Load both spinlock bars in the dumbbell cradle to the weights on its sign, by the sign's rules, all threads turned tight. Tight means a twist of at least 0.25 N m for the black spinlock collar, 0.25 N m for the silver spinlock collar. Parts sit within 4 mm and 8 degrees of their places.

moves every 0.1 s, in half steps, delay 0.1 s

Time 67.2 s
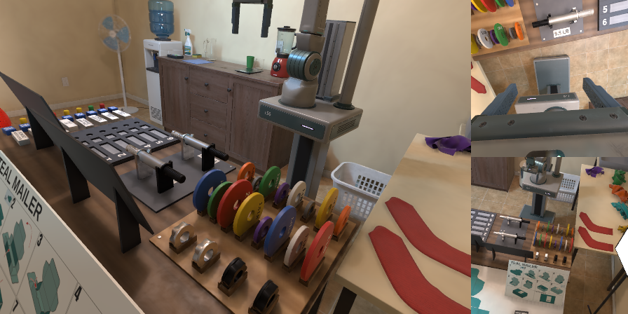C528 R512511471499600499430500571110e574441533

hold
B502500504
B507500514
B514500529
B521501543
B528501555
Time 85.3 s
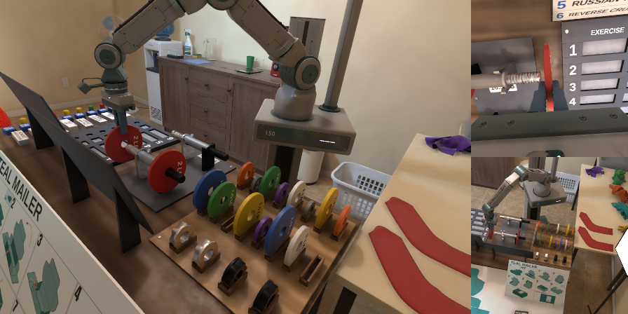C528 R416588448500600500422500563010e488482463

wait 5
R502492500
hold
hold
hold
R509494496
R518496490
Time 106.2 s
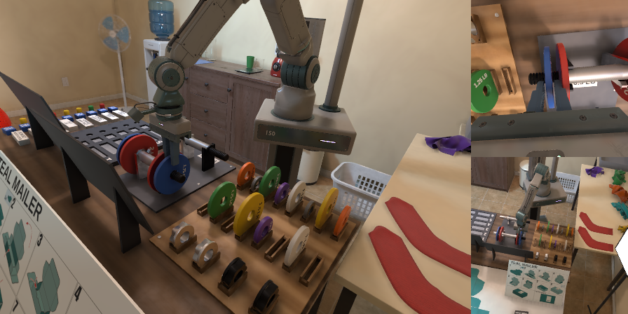C528 R463590409500600501423499563016e517470442

R502476502
R504456499
R515450493
R530456481500500500508
R554470465
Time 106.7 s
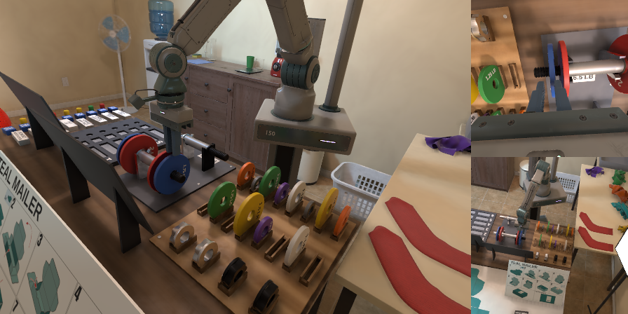C528 R466581408500600500423500563016e521466444

R575482452
R586494443
R587500441
R588504443
R586506443
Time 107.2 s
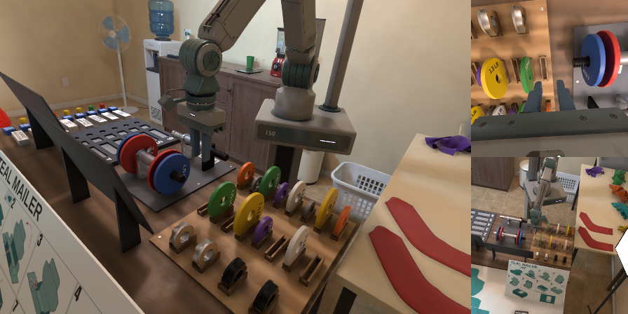C528 R487578394500600500423499563024e533462442

R586510443
R586516443
R584522444
R577528450
R552534466
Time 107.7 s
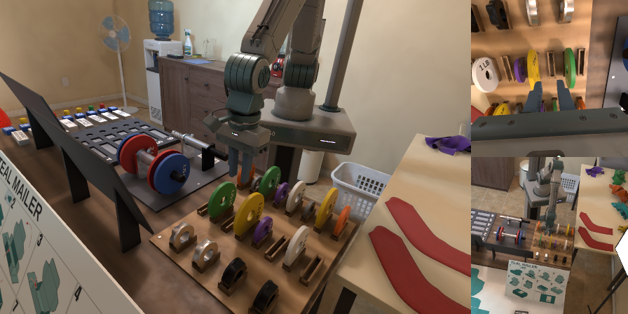C528 R511582379500600500423500563024e544463435

R527536484
R511522493
hold
R500500500
hold
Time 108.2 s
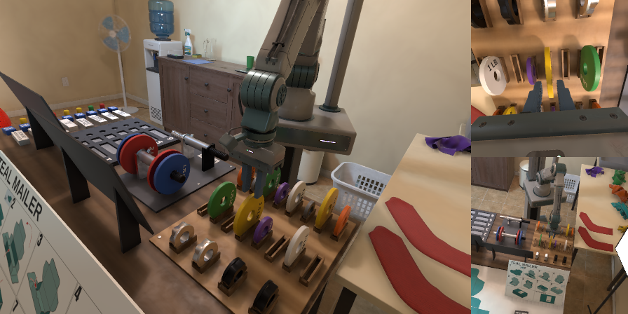C528 R516588376500600500423500563024e547467430

hold
hold
R500518500
R500538500
R500538500
R498524500
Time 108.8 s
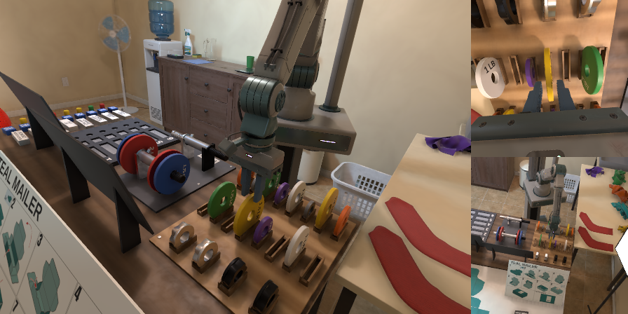C528 R516592376500600500423500563024e546469428

R500510500
R500504500
hold
R500500500500500500476
hold
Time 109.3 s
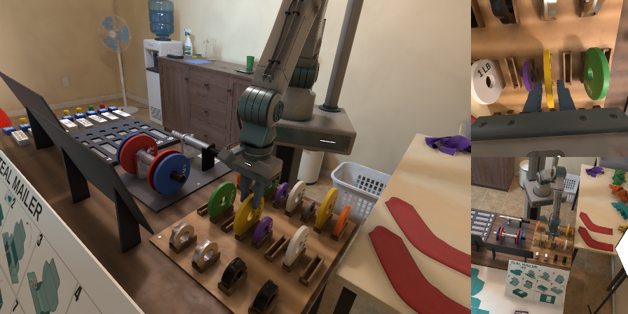C528 R516595376500600500423500563024e545471427

hold
hold
R500494500
R500472500
R498442502
R490412509
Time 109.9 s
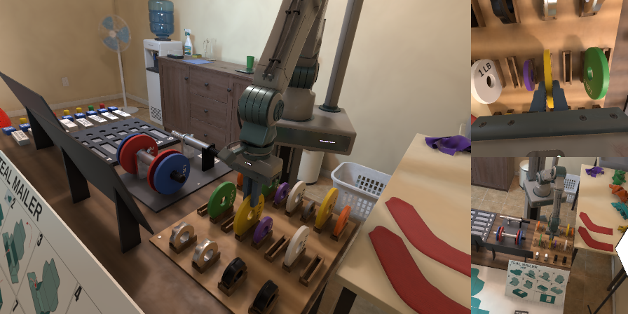C528 R516595376500600500423500563010e545470428

R479396515
R463398527
R449410538
R435428548
R426442554
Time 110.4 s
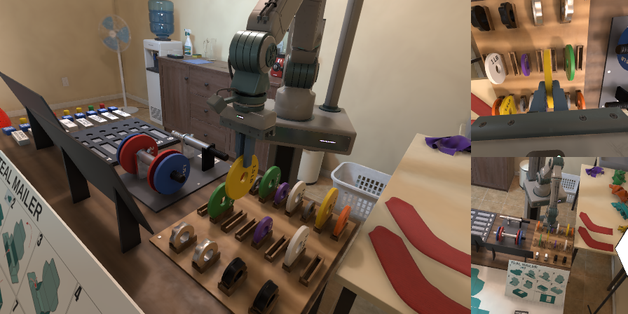C528 R509570381500600500423500563010e546459441

R419458560
R416468562
R416476564
R416480564
R414482565
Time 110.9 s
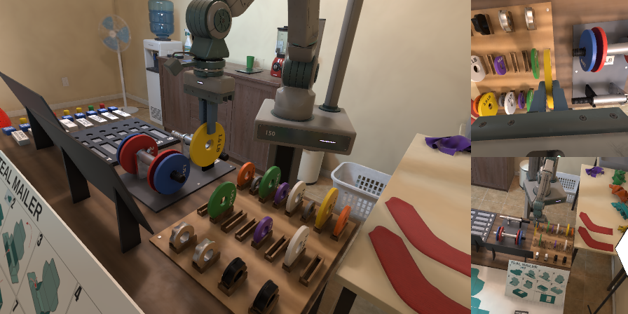C528 R486559397500600500423500563010e539455451

R414482565
R414482565
R416482564
R416484564
R414484565e460514505
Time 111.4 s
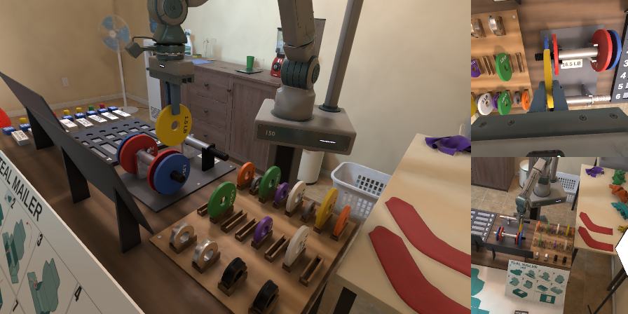C528 R463556414500600500423500563010e529456455

R414482565
R416482564
R414482565
R414484563498500500500
R418492562
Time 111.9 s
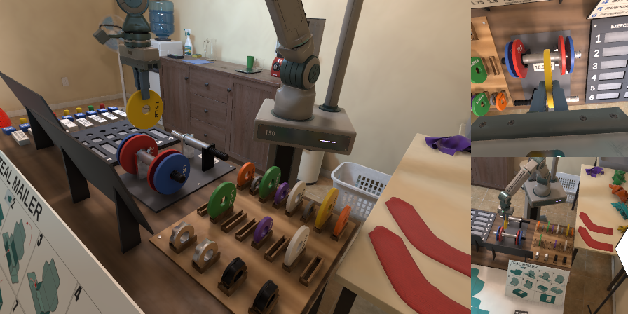C528 R439552431500600501423500563010e516460458

R425506558
R437536547
R449568538
R465590526
R477598517
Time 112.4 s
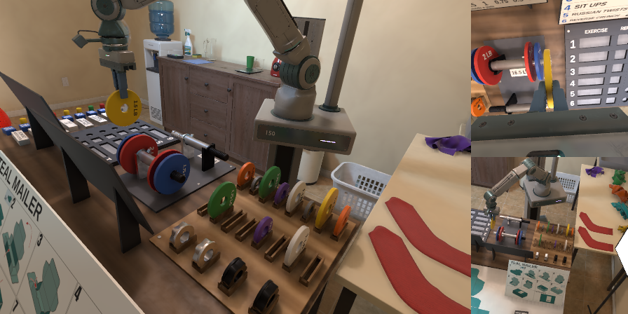C528 R419560445500600500423500563010e500470461

R490600509
R497598505
R498582502
R500558500
R502528500
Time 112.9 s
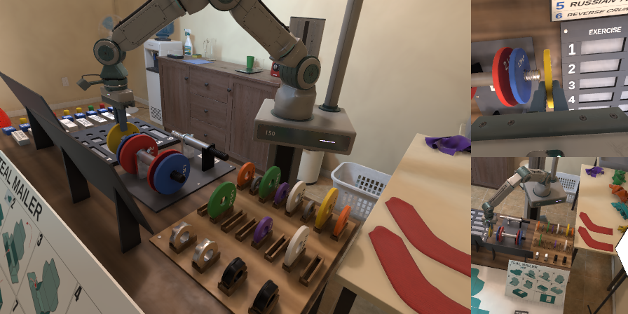C528 R415587448500600500423500563010e490483459

hold
hold
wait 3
R502494500
hold
hold
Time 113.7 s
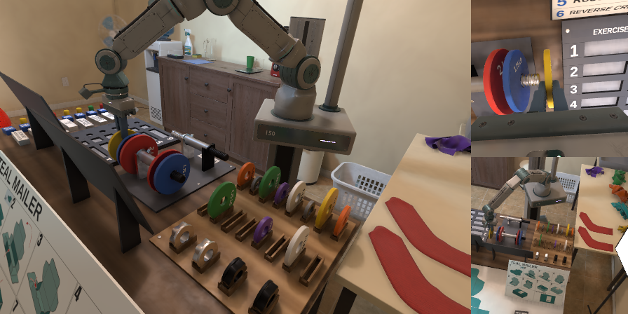C528 R415591448500600500423500563010e489484458

hold
R511494493
R519494485
R522494481
R521496483
R524494480
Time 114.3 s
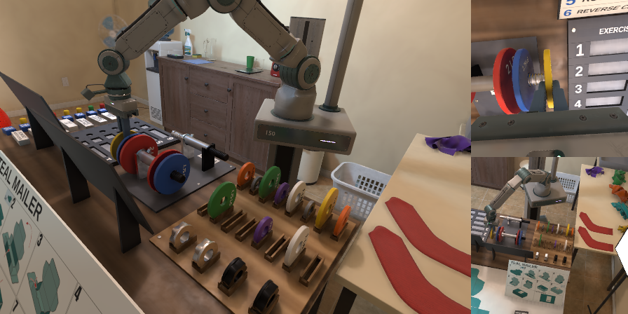C528 R419591446500600500423500563010e491483457

R529494475
R526494478
R519496485
R510496491
hold
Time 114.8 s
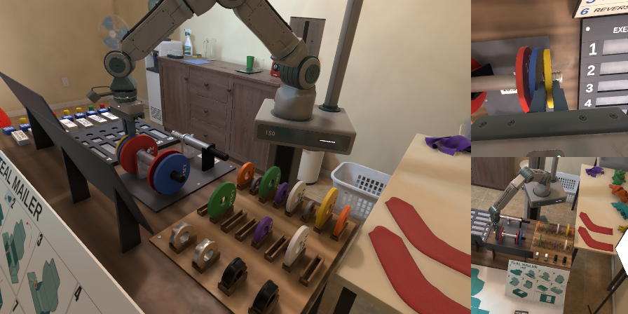C528 R425591441499600500423499563010e495480454

R502496500
hold
hold
hold
hold
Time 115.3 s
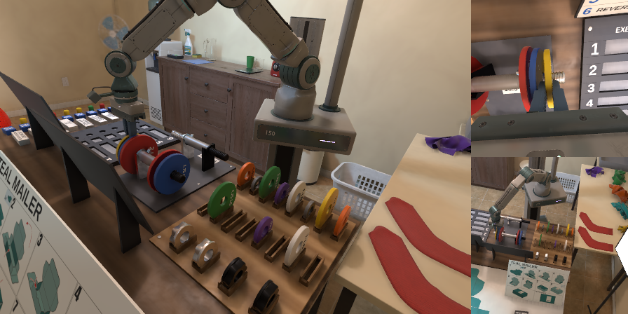C528 R425591440500600500423500563010e495480454

R502500500500500500510
R502500500500500500506
hold
R500500500
R500496500
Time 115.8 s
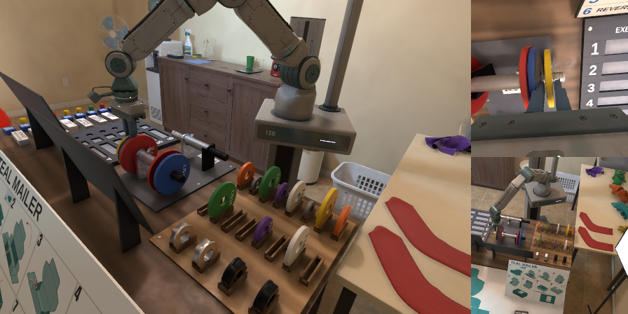C528 R425591440500600500423499563016e495480454

R500476500
R504452499
R521446493
R542454484500500500508
R569468472e557458487
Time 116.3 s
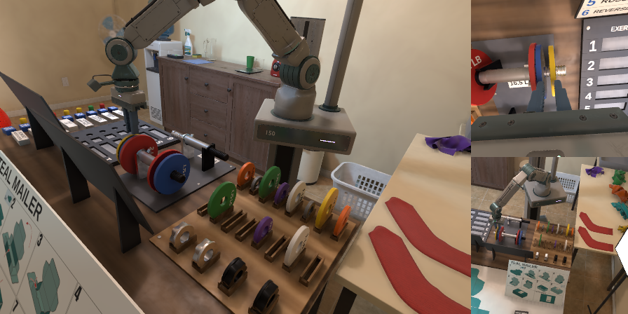C528 R428582439500600500423500563018e499475455

R590480463
R601488458
R602494460
R602500460
R601502458
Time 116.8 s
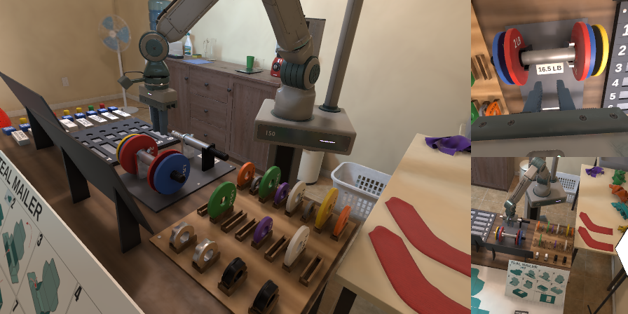C528 R453577429499600500423499563024e516463453

R601502458
R602502460
R602502460
R601502458
R601502458
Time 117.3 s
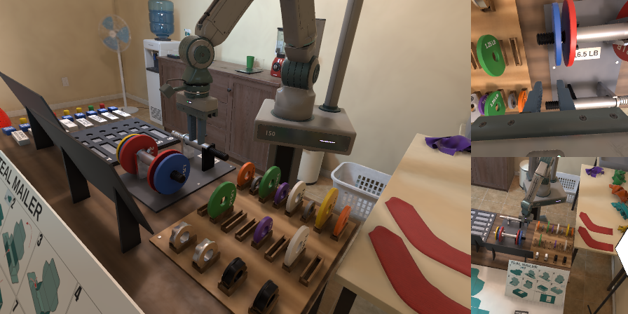C528 R482578419499600500423500563024e532456452

R601502458
R601502458
R601502458502500500500
R602502460
R602502460
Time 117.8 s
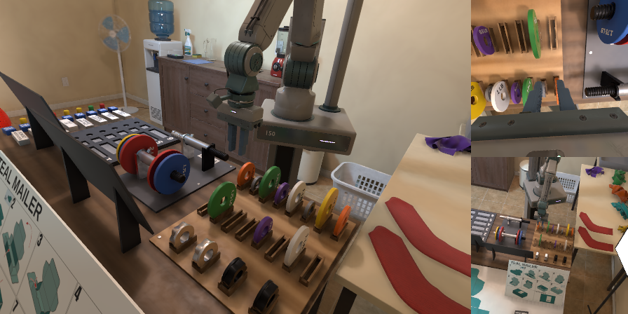C528 R510579408499600500423499563024e546453451

R602502460
R601502458
R601504458e550504486
R601504458
R601506458
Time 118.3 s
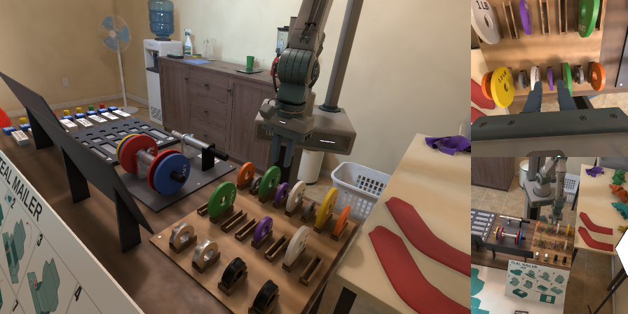C528 R538580397500600500423499563024e559453449

R599508459
R598516461
R590524465
R564532473
R536534486
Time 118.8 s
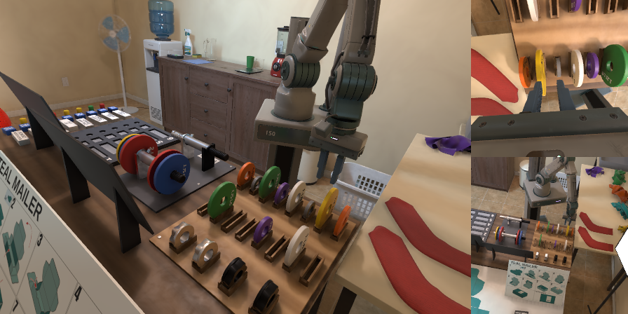C528 R564584387500600500423500563024e571457443

R515522494
hold
hold
hold
hold
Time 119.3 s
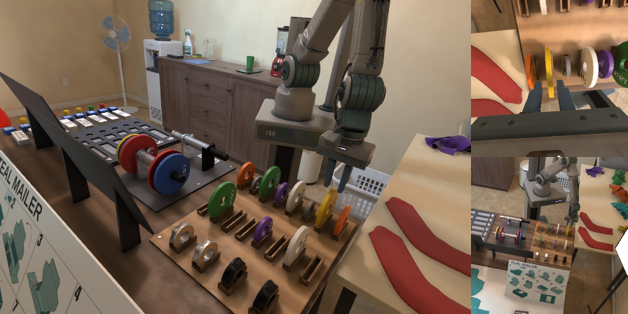C528 R567588386500600500423500563024e574460440

hold
R498500500
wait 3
R500520500
R498538500
R498538500
R500524500
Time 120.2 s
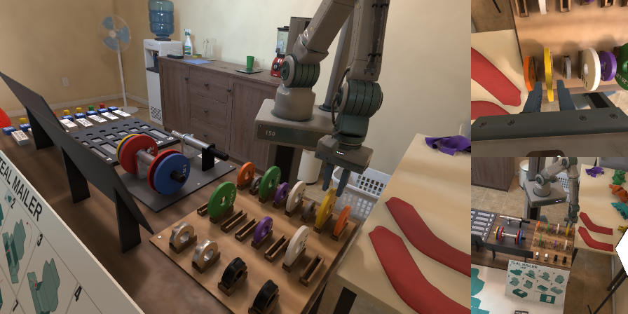C528 R567592386500600500423500563024e574462437

R500512500
hold
hold
R500498502500500500476
hold
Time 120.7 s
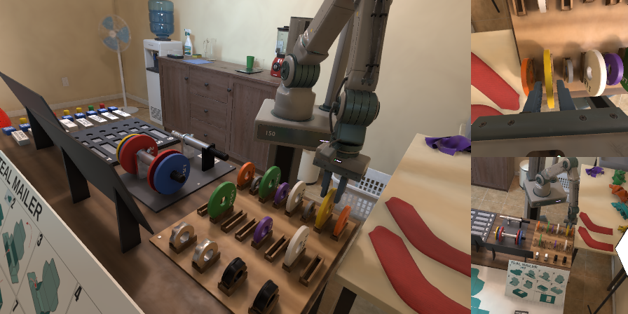C528 R567595386500600500423500563024e574464434

R500500500
hold
R498496500
R498472500
R494442501
R476416503
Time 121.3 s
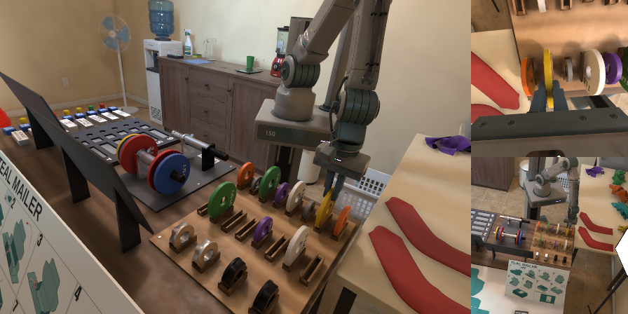C528 R567594386500600501423500563010e574462436

R453402509
R430414510
R411436514
R399456515
R393468516
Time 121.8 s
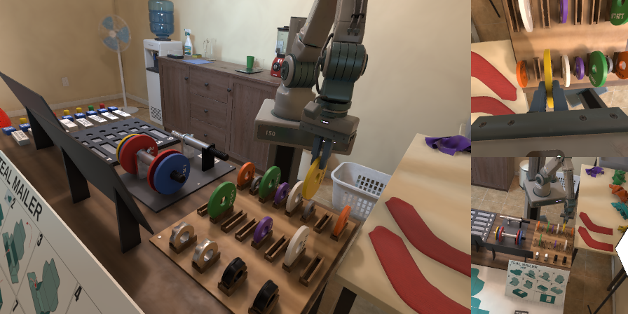C528 R552573388500600500423500563010e566453449

R393478518
R391482519
R391486517
R391486519
R391488519
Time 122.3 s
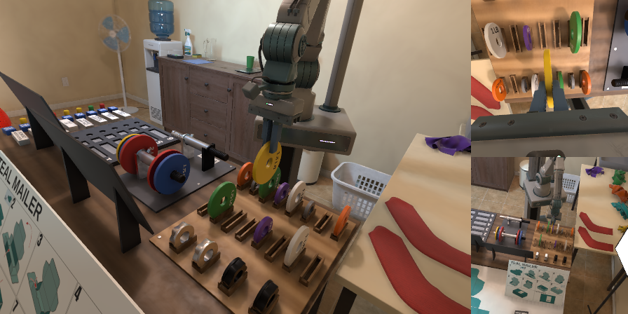C528 R523568392500600500423500563010e555452451

R391490519
R391498517
R393508516
R399526517e447530467
R407544517e444538463
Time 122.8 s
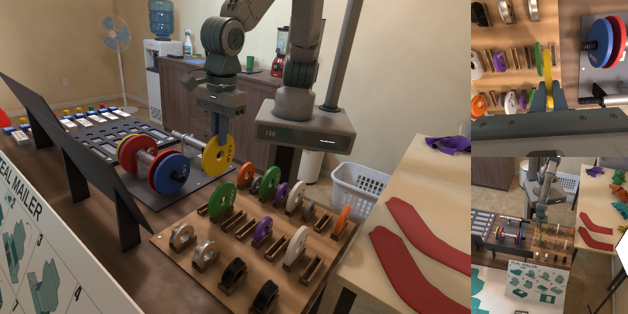C528 R493568396500600501423500563010e542456447

R429568512e442546462
R450584507498500500500e446550463
R476578503
R492558502500500500500
R502528502
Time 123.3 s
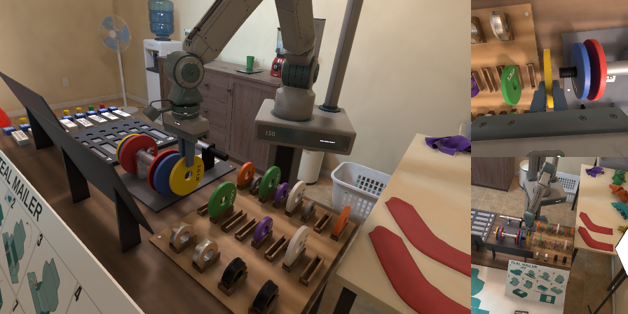C528 R475587399500600500423500563010e528468436

R502506502
hold
hold
R492494508
R483494516
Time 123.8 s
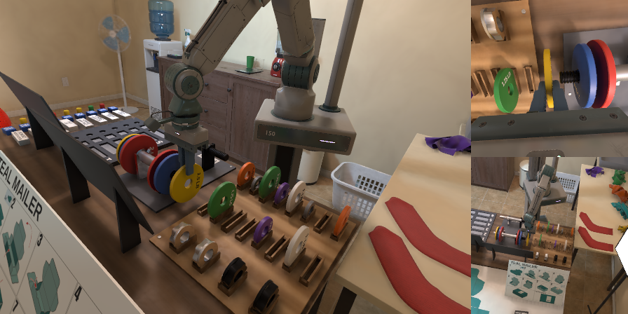C528 R475591399500600500423500563010e526470435

R478494519
R480494519
R476496522
R473496525
R474496522
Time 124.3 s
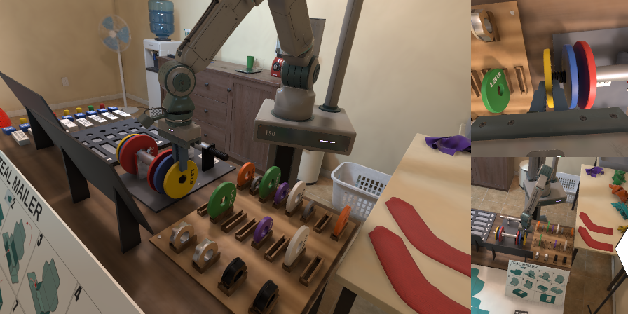C528 R470591404500600500423500563010e523470437

R483494516
R492496508
R495496505
hold
hold
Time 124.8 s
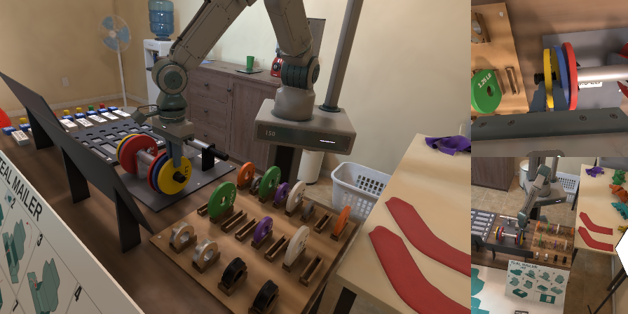C528 R465591407500600500423500563010e520470438

hold
R500500502500500500510
R500500500500500500506
hold
hold
R502488500
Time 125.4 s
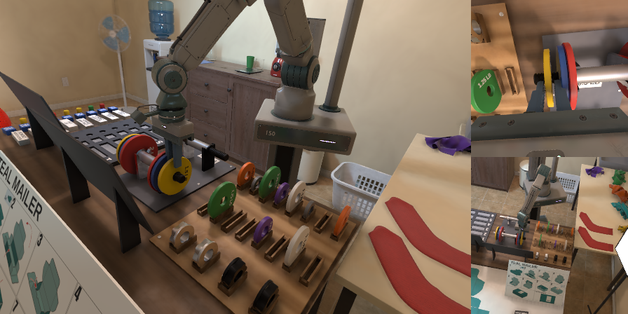C528 R465591407500600500423500563016e520470438

R502468502
R508458498
R518462490
R540474477500500500508
R566486464
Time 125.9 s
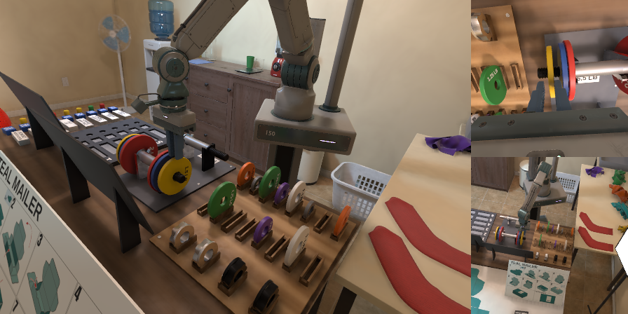C528 R467583407500600500423500563016e524467441

R584496454
R591502450
R589512451502500500500
R586522454
R567532462
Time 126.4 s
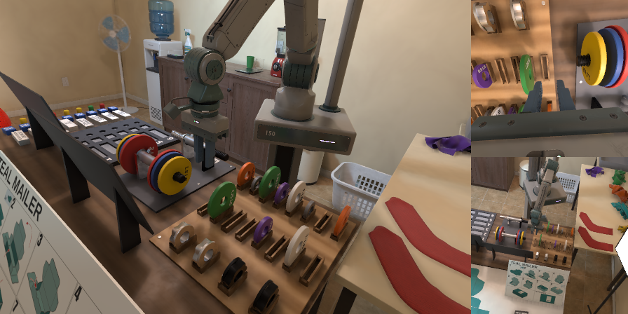C528 R489582395500600500423500563024e537463438

R540540478
R516534490
hold
R500502500
hold
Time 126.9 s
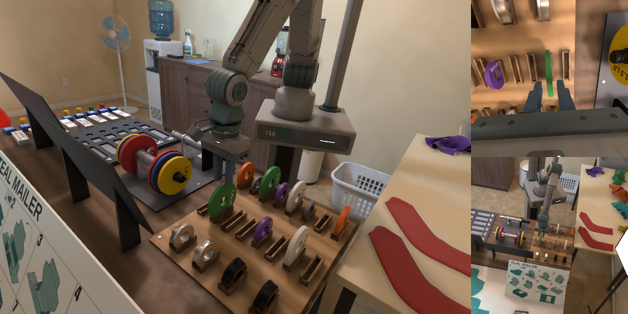C528 R499590389500600501423500563024e540467433

hold
R500522500
R500540500
R500540500
R500526500
